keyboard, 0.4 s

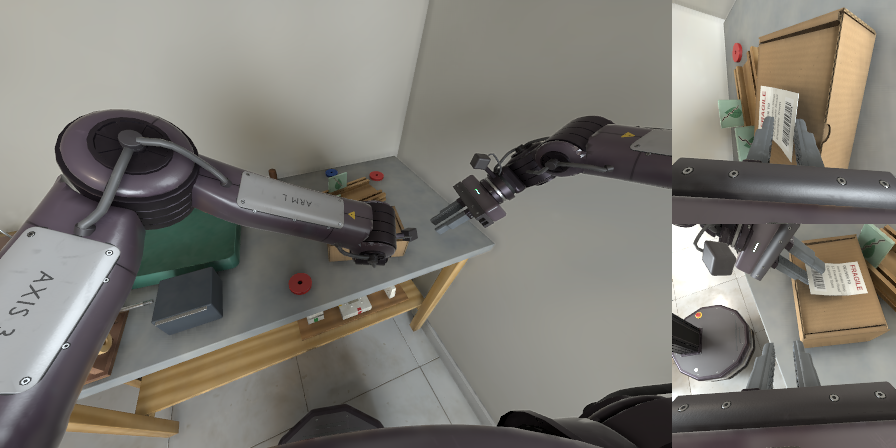R 249 384 383, -65 76 -3, -6 -1 100, 20. L 86 450 432, 11 59 80, 6 80 -60, 22. Base. Camera 554, 0 71 71, 100 0 0

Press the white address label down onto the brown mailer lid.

L> d1 s11
